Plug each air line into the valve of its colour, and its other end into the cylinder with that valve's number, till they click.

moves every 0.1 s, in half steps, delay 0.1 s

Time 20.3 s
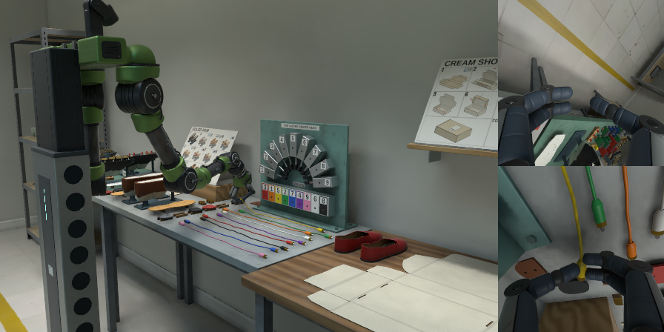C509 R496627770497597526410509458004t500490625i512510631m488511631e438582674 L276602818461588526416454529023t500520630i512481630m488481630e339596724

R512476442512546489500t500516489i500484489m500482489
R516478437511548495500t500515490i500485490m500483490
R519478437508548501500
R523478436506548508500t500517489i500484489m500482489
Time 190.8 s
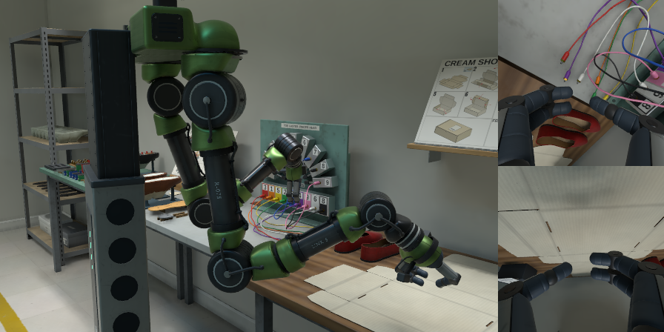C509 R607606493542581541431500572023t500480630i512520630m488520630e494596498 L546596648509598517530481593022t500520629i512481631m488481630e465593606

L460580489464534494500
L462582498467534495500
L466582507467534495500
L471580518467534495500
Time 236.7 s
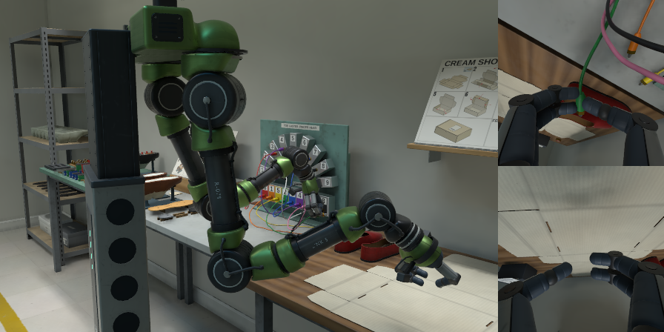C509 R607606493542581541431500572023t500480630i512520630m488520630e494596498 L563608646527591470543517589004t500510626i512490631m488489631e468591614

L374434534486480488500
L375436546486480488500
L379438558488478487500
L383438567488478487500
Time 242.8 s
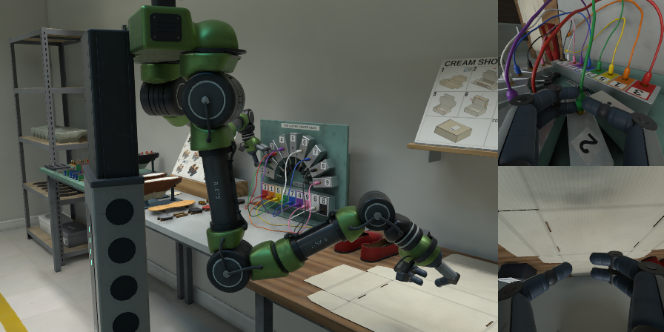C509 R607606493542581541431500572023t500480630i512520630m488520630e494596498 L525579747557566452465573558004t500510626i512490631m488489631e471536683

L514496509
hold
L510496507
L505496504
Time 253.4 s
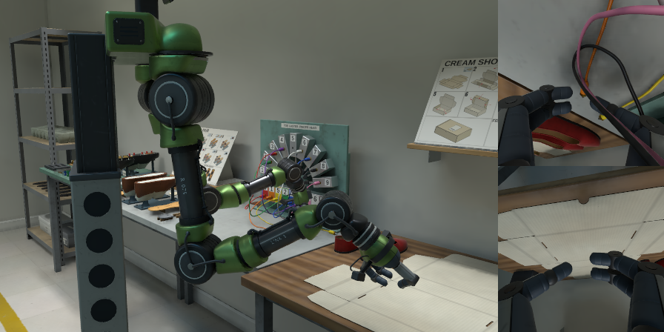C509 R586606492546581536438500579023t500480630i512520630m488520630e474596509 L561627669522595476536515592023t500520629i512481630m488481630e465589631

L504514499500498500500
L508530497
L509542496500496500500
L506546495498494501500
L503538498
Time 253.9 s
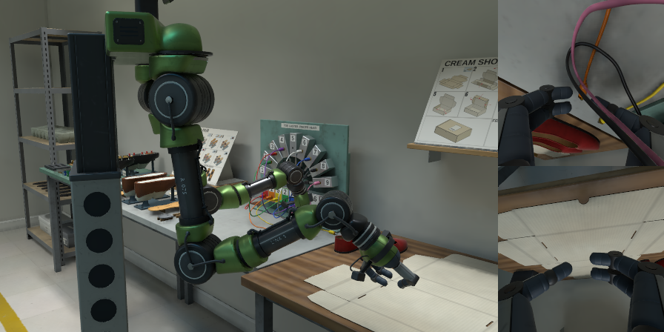C509 R586606492546581536438500579023t500480630i512520630m488520630e474596509 L562630668523595477535514592023t500520629i512481630m488481630e465589631

L502530499
L500520500
L499514498
hold
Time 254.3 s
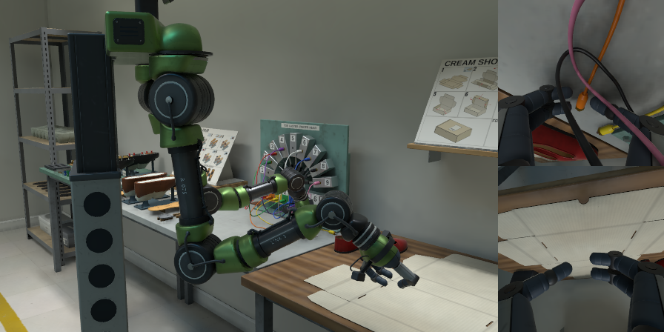C509 R586606492546581536438500579023t500480630i512520630m488520630e474596509 L563636668523595477533515593023t500520629i512481630m488481630e465589631

Lt500500501
hold
hold
L496496498t500501502
L498488497
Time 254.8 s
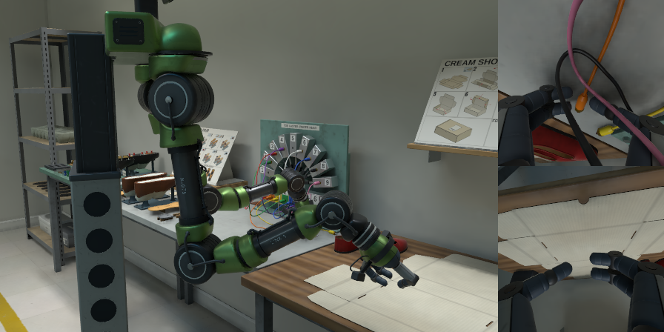C509 R586606492546581536438500579023t500480630i512520630m488520630e474596509 L563636668523595477533514593022t500520629i512481630m488481630e465589631

L500488500
L505492504
L505500504
L502506503
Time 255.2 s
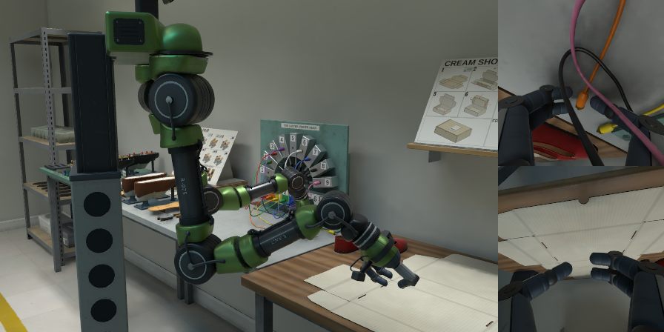C509 R586606492546581536438500579023t500480630i512520630m488520630e474596509 L563635668523595477533515593023t500521630i512481630m488481630e465589631

L501510502
L500510500
hold
Lt500501500
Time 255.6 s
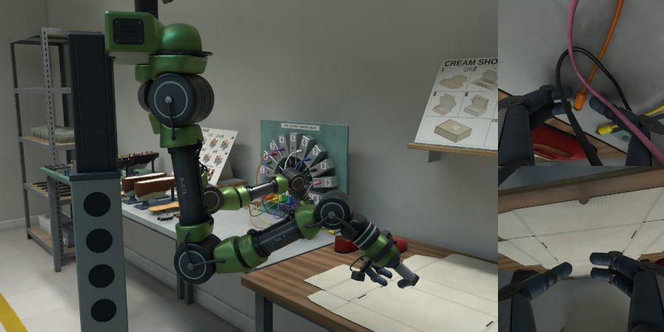C509 R586606492546581536438500579023t500480630i512520630m488520630e474596509 L564636669523595477533515593022t500519630i512481630m488481630e466589631

hold
Lt500502501
hold
L496506498
Lt500501501i500501500m500501500
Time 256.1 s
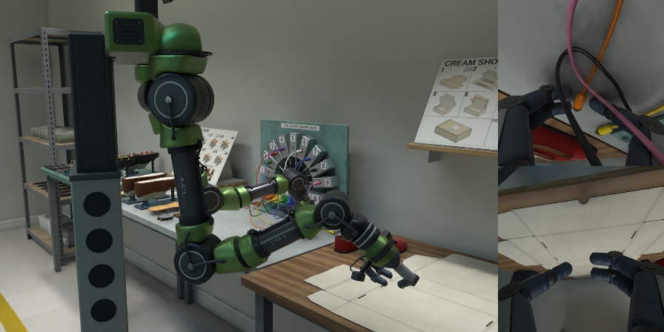C509 R586606492546581536438500579023t500480630i512520630m488520630e474596509 L564636669523595477533514593021t500519629i512481630m488481630e466589631

Lt500496501i500505500m500505500
L497508500
Lt500496501i500505500m500505500
L496506498t500496501i500505500m500505500
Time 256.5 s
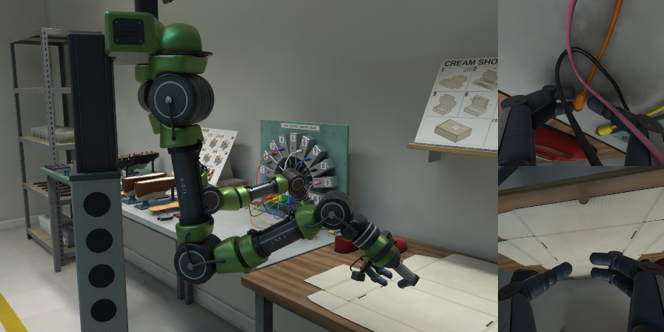C509 R586606492546581536438500579023t500480630i512520630m488520630e474596509 L564636669523595477533514593014t500516629i512485630m488485630e466589631

Lt500496501i500505500m500502500
Lt500501501i500505500m500499500
Li500505500
Lt500493496i500505497m500507497
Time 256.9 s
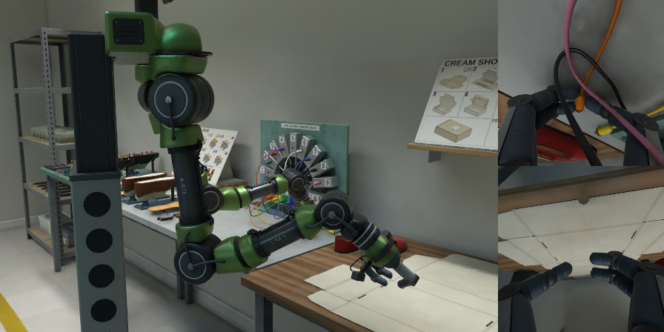C509 R586606492546581536438500579023t500480630i512520630m488520630e474596509 L564636669523595477533514593009t500513629i512489631m488486631e466589631

L499504498t500482488i500512492m500515492
L499502498t500475478i500519486m500522486
L497494500t500476479i500520485m500521485
L497484500t500479482m500522485
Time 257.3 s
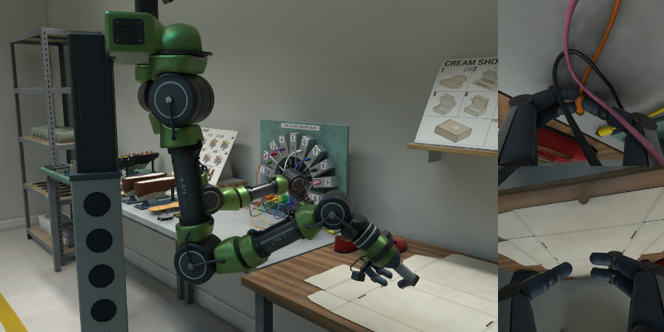C509 R586606492546581536438500579023t500480630i512520630m488520630e474596509 L564636669523595477533515593003t500509625i512490630m488488630e466589631

L503472493t500479483i500520486
L509462486t500482487i500517489m500519488
L522458462t500485490i500515491m500517490
L532456435
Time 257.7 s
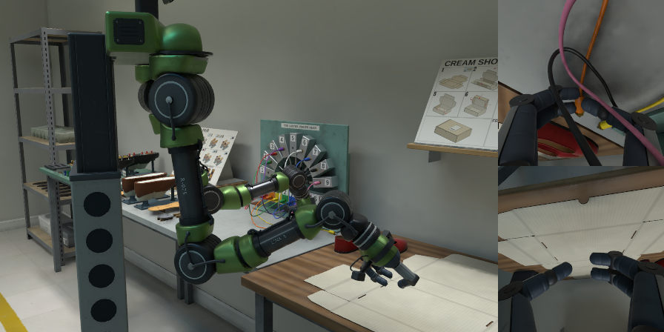C509 R586606492546581536438500579023t500480630i512520630m488520630e474596509 L564632667523595477533515593003t500509625i512490630m488488630e466589631

L517452411t500482487i500517488m500519488
L484446396t500480484i500519486m500521486
L441442404498498497500t500479482i500520485m500522485
L405438423493494493500
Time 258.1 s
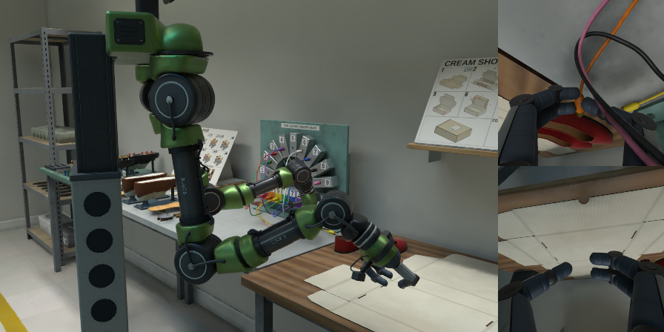C509 R587606492546581536438500579023t500480630i512520630m488520630e474596509 L566625654523595477533515593003t500509625i512490630m488488631e468589628

L381440458489490491500
L369440493486488488500
L368442529485486486500
L371442551483484483500
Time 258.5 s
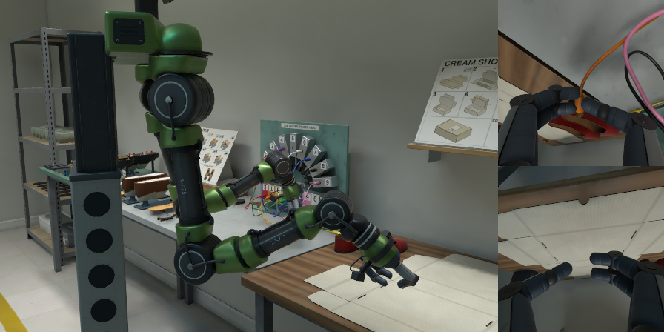C509 R586606492546581536438500579023t500480630i512520630m488520630e474596509 L549615647530592473529518594003t500509625i512491630m488488631e453594623

L376444567484484482500
L380444576483482480500
L383444584485480479500
L387444589484480477500
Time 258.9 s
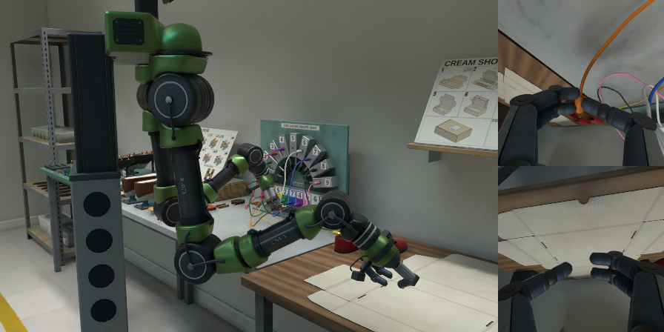C509 R586606492546581536438500579023t500480630i512520630m488520630e474596509 L527605659543584468521525595003t500509625i512491630m488488631e436596619

L393444594484478474500
L399444600482478476500
L404442603482478476500
L408442605481478477500t500479483
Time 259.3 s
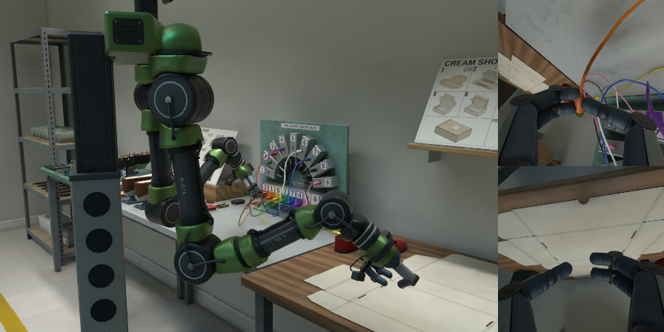C509 R586606492546581536438500579023t500480630i512520630m488520630e474596509 L513597673556576467515531594003t500509625i512491630m488488631e434596618

L413442609479478478500t500481485i500518487m500520487
L415442611478478479500t500482487i500517489m500519488
L420440614476480480500t500483488i500516489m500518489
L424440617474480484500t500485490i500515490m500516490
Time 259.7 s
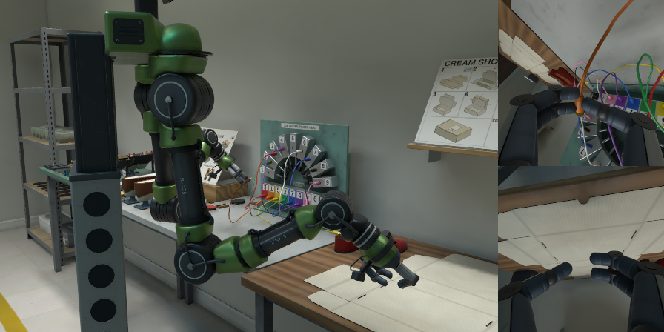C509 R586606492546581536438500579023t500480630i512520630m488520630e474596509 L500588690569564466508540591003t500509625i512490630m488488631e436596626

L430442622471482487500
L438444626469482491500
L451452631467484495500
L466460638464486499500
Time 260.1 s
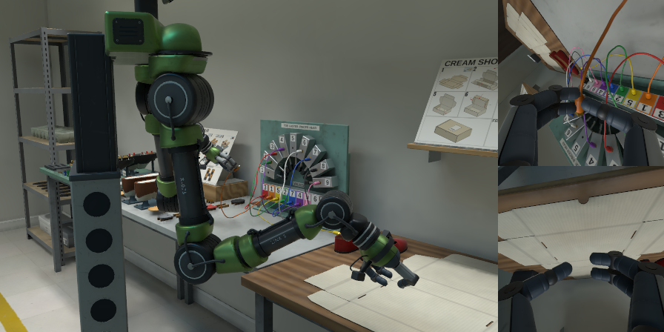C509 R586606492546581536438500579023t500480630i512520630m488520630e474596509 L490578710577552464502554584003t500509626i512490630m488488631e437592644

L491478642464488504500
L514496643461490508500t500484489m500517490
L543516634459492512500t500482486i500517488m500519488
L564532624458494518500t500480483i500519486m500521486
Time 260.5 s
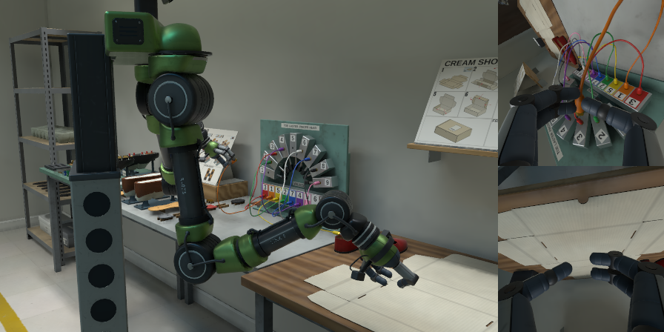C509 R586606492546581536438500579023t500480630i512520630m488520630e474596509 L488575733579546458497571571003t500509626i512490630m488488631e437582666

L582544604456496522500t500479482i500520485m500522485
L596552581457498526500
L603552547461498528500
L603550512467500526500
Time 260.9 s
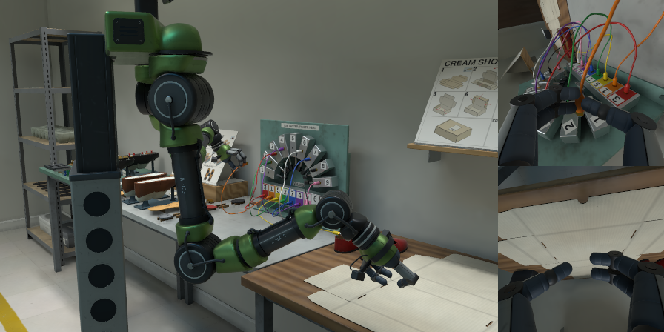C509 R586606493546581536438500579023t500480630i512520630m488520630e474596509 L503583750574542447486586549003t500509625i512491630m488488631e447562688

L579538493477500519500
L547522486
hold
Lt500481486i500518488m500520488
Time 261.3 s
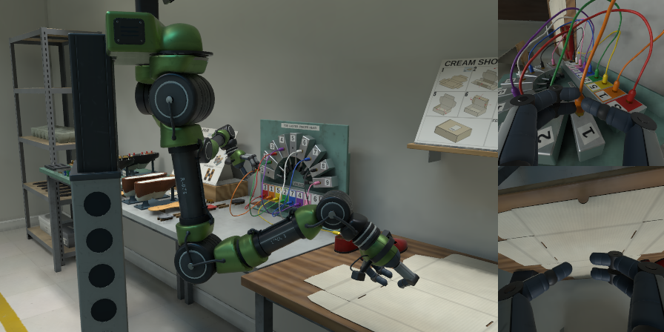C509 R586606492546581536438500579023t500480630i512520630m488520630e474596509 L513588749570542443479589540003t500509625i512491630m488488631e453555691

L500498497501500502500t500484489i500515490m500517490
Lt500485490
L500498497
hold
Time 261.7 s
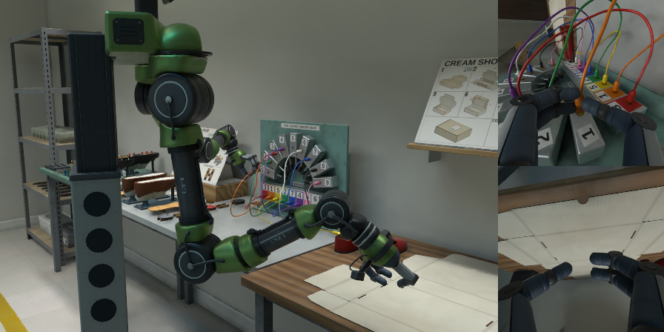C509 R586606493546581536438500579023t500480630i512520630m488520630e474596509 L513588749570543443478589540003t500509626i512491630m488488631e454555691

L504500495
L516506488
L528512485
L528512485
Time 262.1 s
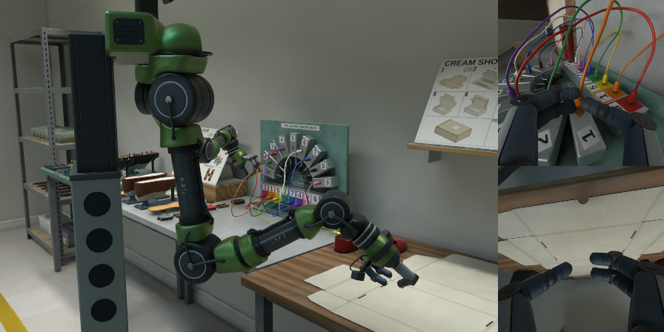C509 R586606492546581536438500579023t500480630i512520630m488520630e474596509 L515589749570543443478589540003t500509626i512491630m488488631e454555691

L521508488
hold
hold
hold
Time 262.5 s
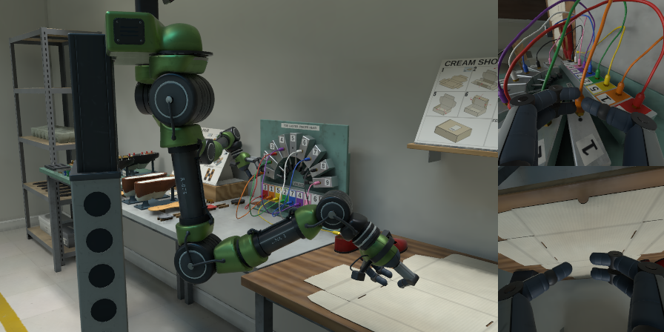C509 R586606492546581536438500579023t500480630i512520630m488520630e474596509 L518591747570543443478589540003t500509626i512491630m488488631e456556690

hold
hold
L499498496
hold
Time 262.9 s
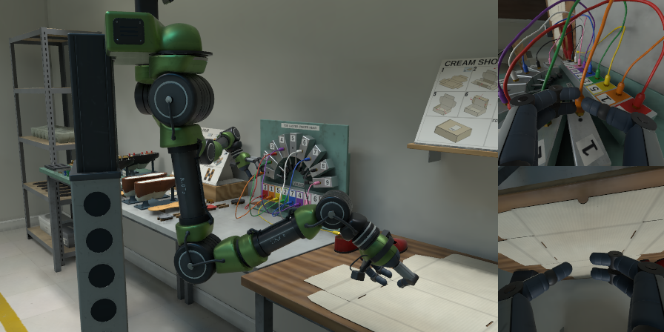C509 R586606493546581536438500579023t500480630i512520630m488520630e474596509 L518591747570543443478589540003t500509626i512491630m488488631e456556690

L498496494
hold
hold
hold
